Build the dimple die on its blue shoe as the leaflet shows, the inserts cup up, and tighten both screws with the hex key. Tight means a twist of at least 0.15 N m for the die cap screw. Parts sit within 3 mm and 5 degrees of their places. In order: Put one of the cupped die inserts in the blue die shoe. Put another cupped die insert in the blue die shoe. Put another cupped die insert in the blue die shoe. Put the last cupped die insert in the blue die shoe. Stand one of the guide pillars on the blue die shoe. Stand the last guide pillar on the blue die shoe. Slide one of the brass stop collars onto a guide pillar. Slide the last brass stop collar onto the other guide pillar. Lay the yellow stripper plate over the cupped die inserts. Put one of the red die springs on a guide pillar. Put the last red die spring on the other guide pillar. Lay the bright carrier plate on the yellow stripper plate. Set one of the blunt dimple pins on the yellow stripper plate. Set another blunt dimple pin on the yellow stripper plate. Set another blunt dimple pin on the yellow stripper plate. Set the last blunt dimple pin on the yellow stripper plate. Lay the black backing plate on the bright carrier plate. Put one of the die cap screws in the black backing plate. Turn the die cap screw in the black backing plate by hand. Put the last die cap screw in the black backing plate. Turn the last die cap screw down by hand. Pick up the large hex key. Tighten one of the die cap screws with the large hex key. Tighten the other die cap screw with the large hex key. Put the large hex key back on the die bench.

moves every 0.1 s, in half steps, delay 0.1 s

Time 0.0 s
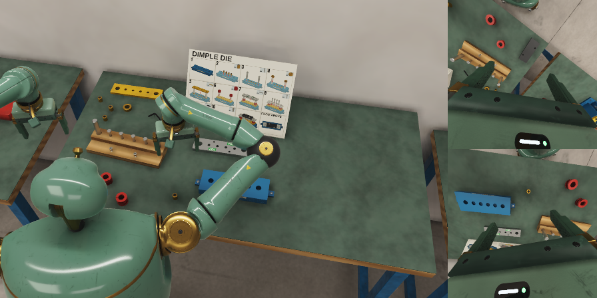C552 R468773463500600500401500485110e532735433 L369755466499600499401499485110e316714417

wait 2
R496500498500500502500
R492502497500502504500
R488504499499502506500 L500498498
R482508496497504510500e500502500 L500498498
R476510495496506514500e504502496
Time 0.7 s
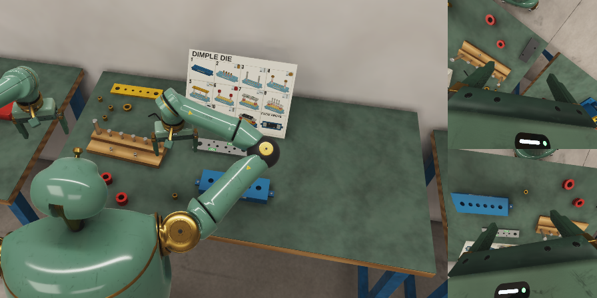C552 R465774462495600499401495487110e532736434 L369755466499600499401499485110e317714417

R471510493494508517500e504508498
R465510492494508519500e500508502
R457508489491510523500e500508502
R449506486489514529500e506510497
R444504483484518532500e506516499
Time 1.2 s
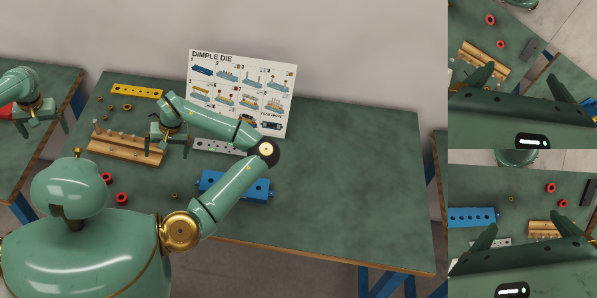C552 R455777460476597493403476497110e532738434 L369755466499600499401499485110e317714417

R440500483482522534500e502514500
R434492482478526538500e504516498
R428484480471532541500e506516499
R426476481465536544500e508518497
R425468485458540546500e511520495
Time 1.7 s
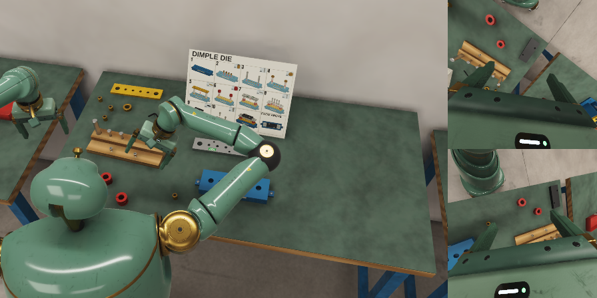C552 R437774456442580483420448530110e533742434 L369755466499600499401499485110e317714417

R426456491452544547500e506518497
R431446502444548550500e511518493
R438438513438552549500e511520493
R448436530430556548500e509524495
R460434546424558550500e509522493
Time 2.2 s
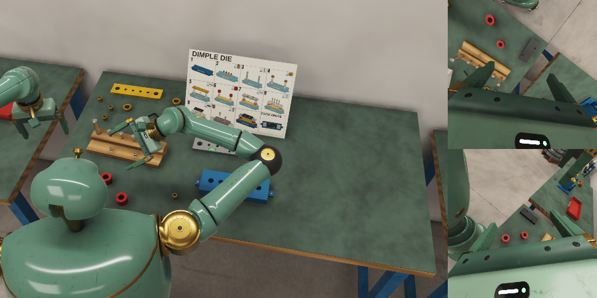C552 R418759460406534489476460588110e535746433 L369755466499600499401499485110e317714417

R475440563418560549500e509520493
R487446579410560550500e502520498
R490450589401556551500
R488456589396550548500
R486468587394544546500
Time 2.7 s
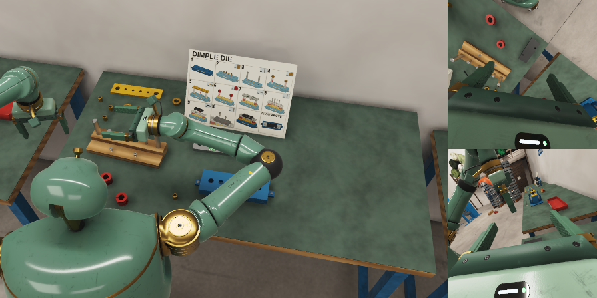C552 R415746481404498527524545586110e534750435 L369755466499600499401499485110e316714417

R488490587392542544500
R494512586390544542500e472512529
R506532585391546540500e475512525
R521550581391550538500e473512523
R530564570391556536500e478504520
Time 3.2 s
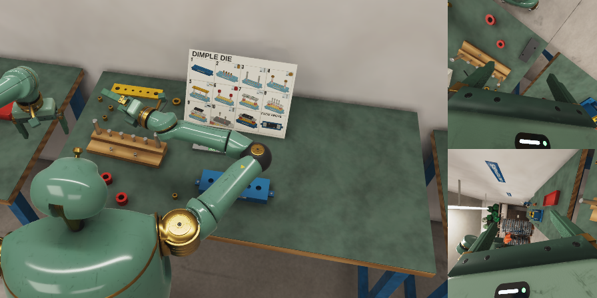C552 R417754503424511563513599498110e527752442 L369755466499600499401499485110e317714417

R536578553394558532500e476504519
R537586530400556527500e478506518
R535594510405556523500e474506519
R533594490410554516500e476504517
R533586472414552510500e474504517
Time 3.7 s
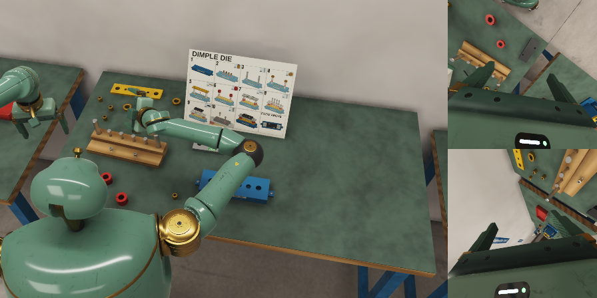C552 R425775507449553568476567430110e521754446 L369755466499600499401499485110e317714417

R531578455421550505500e476504515
R529570445430548500500e476504515
R529560439436542495500e478502514
R527548437441538491500e478504514
R525536437447534488500e481504512
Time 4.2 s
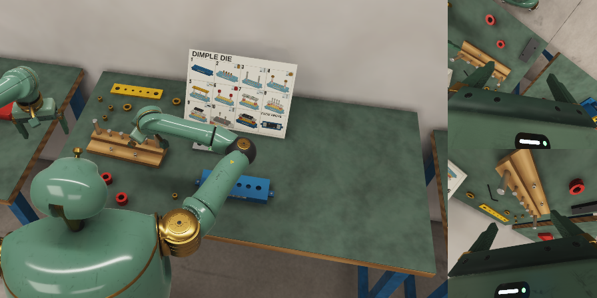C552 R433793493473587541443519420110e517755449 L369755466499600499401499485110e317714417

R523528438455528487500e477502511
R521520442461524485500e481504510
R520514448466522484500e483504510
R517508456470518484500e483502510
R517504462475514487500e487502507
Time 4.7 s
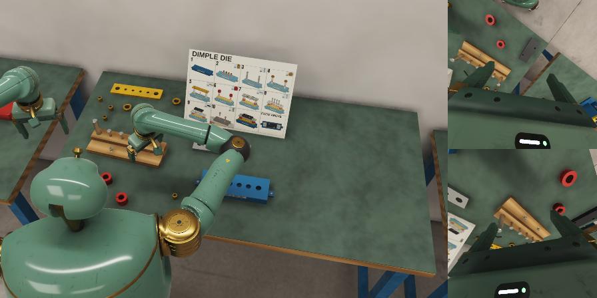C552 R439798478492599511427502432110e512756452 L369755466499600499401499485110e317714417

R514500465481510490500e489502505
R511498471485508490500e489502505
R508500479487506490500e489502505
R506500485489504493500e494500503
R505498489493504495500e498500502
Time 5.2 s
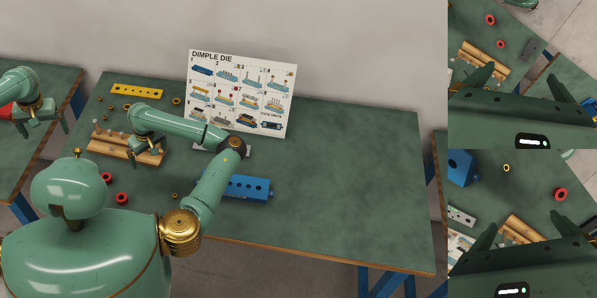C552 R442798472500600500423499437110e510757453 L369755466499600499401499485110e317714417

R503498492
R500498496
hold
hold
hold
R520526486493514495460
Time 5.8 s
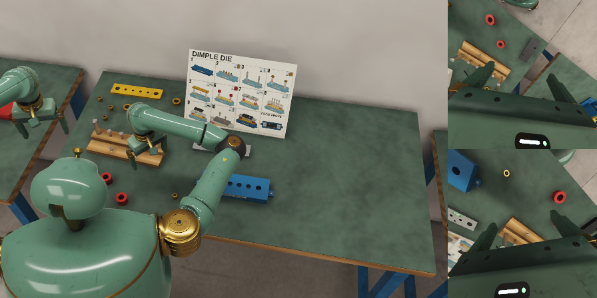C552 R442798472500600499422500438110e510757453 L369755466499600499401499485110e317714417

R537552472483528488460
R551570462478538485460
R557576458475542487460
R557578456473542489500
R553574460473540491500e535540472
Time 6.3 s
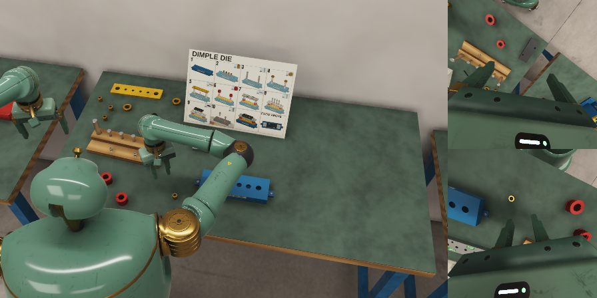C552 R456817461507597476405500469035e518762448 L369755466499600499401499485110e316714417

R542560467479534492500
R529544475485524494500
R516522486492512497500
hold
hold
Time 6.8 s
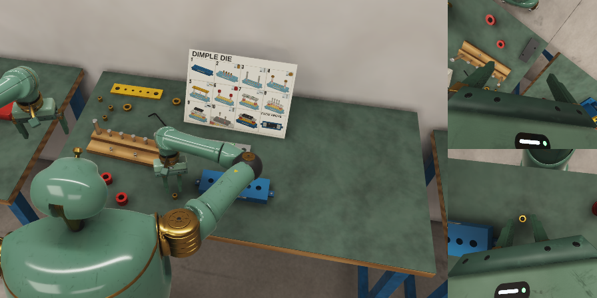C552 R461825457506594466401501484035e523767444 L369755466499600499401499485110e316714417

hold
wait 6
R500518496
R503536494498498500500
R503538494
R502530498
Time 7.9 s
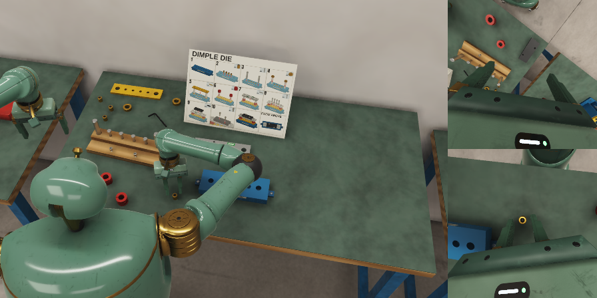C552 R462830456507593465401501483035e522771443 L369755466499600499401499485110e316714417

R500516498
hold
hold
R500498500500500498466
hold
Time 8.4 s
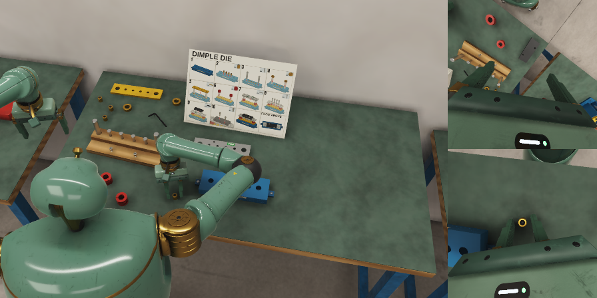C552 R462833456507593465402501483033e522772443 L369755466499600499401499485110e316714417

hold
R500500498
hold
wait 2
R508472501500498500500
R520446502500494500500
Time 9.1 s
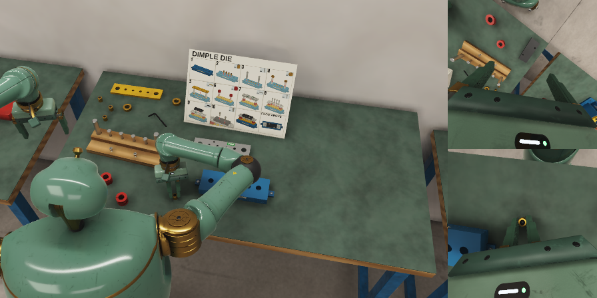C552 R462831456508593465402502482017e522770443 L369755466499600499401499485110e316714417

R552446504500480500500
R584462508500464500500
R604476510500458500500
R609482513500456500500
R609484513498454500500
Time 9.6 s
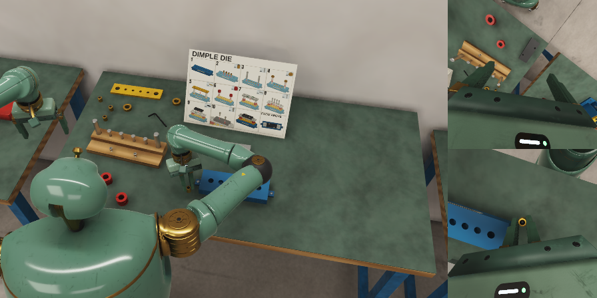C552 R480821458515594468409500458017e534763434 L369755466499600499401499485110e316714417

R609484513500454498500
R609484513500454498500
R611484513500454498500
R611486515500456498500
R607488514500456498500
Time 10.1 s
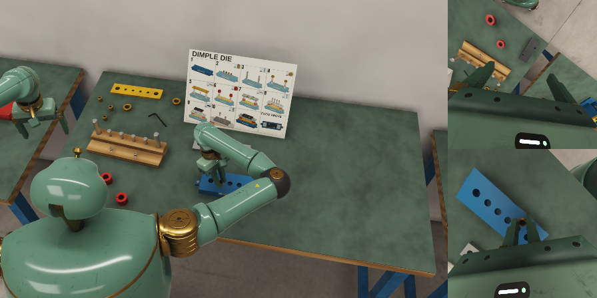C552 R512817462527593476436499423017e544761420 L369755466499600499401499485110e316714417

R595502513500460498500
R581518509500466498500
R550530506502478498500
R520534502
R504524500
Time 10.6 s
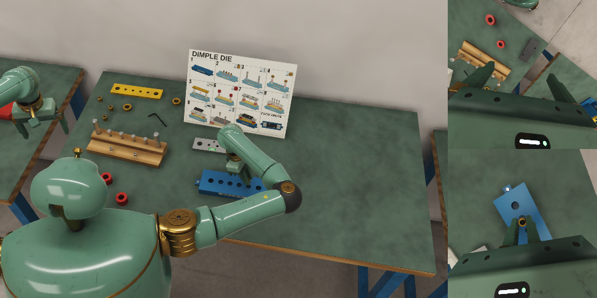C552 R528822464532593483457499410017e548761412 L369755466499600499401499485110e316714417

R500510500
hold
hold
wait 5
R498506500
R498514500
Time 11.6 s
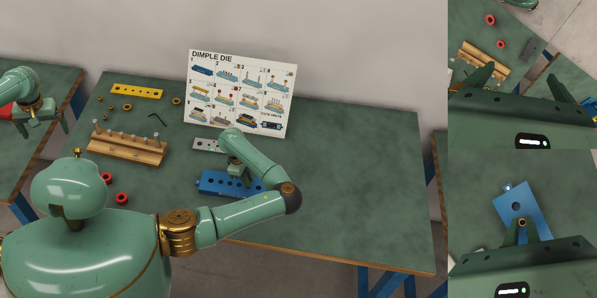C552 R528823464532593483457499410017e548761412 L369755466499600499401499485110e316714417

R500516500
R500514500
hold
hold
hold
